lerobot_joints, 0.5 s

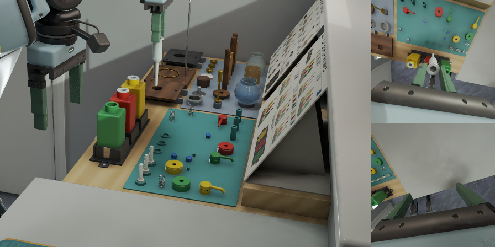R joints 139 53 -86 109 -70 106 -121, 443 -263 308, 0 -1 -100, 0 -100 1, 110. L joints 145 51 -94 111 113 -101 67, 439 242 300, 1 1 -100, 10 -99 -1, 31. Torso joints 406. Base. Camera 887 -1062 717, -24 87 -43, 95 30 6
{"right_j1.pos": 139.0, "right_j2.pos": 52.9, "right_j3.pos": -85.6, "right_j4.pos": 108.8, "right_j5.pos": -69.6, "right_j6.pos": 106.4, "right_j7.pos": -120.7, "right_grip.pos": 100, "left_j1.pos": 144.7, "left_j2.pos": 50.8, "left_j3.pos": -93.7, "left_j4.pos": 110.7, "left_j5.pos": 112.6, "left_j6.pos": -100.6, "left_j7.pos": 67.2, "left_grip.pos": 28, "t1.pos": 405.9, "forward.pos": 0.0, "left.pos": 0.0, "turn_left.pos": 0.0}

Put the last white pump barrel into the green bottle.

{"right_j1.pos": 138.9, "right_j2.pos": 52.8, "right_j3.pos": -85.7, "right_j4.pos": 108.8, "right_j5.pos": -69.7, "right_j6.pos": 106.4, "right_j7.pos": -120.6, "right_grip.pos": 100, "left_j1.pos": 147.6, "left_j2.pos": 40.9, "left_j3.pos": -90.3, "left_j4.pos": 120.7, "left_j5.pos": 120.5, "left_j6.pos": -95.0, "left_j7.pos": 86.9, "left_grip.pos": 19, "t1.pos": 406.6, "forward.pos": -0.1, "left.pos": 0.1, "turn_left.pos": 0.0}
